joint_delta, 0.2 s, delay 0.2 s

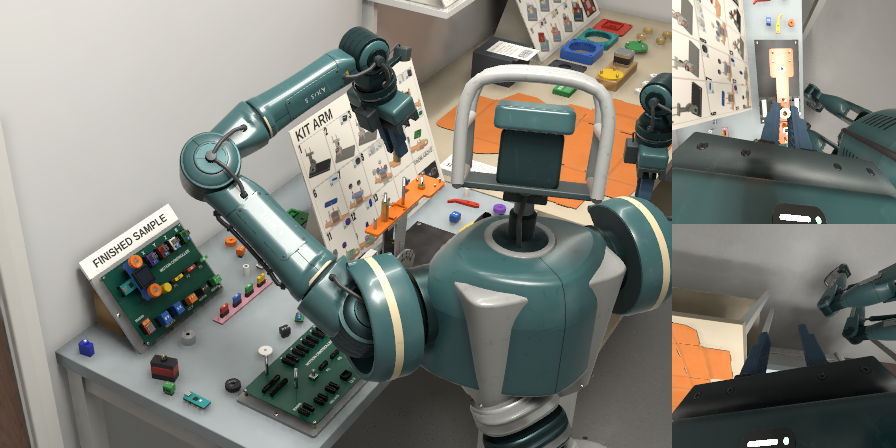R joints 93 97 -63 125 -72 115 -25, 271 -411 959, 0 0 -100, -84 55 0, 40. L joints 127 33 -83 102 -55 86 7, 366 38 1107, 13 -35 -93, -94 -35 0, 12. Torso joints 253. Base. Camera -1003 693 1935, 78 -31 -54, -37 -93 0

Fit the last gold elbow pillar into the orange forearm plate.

L495498500505496491503489 B500500500
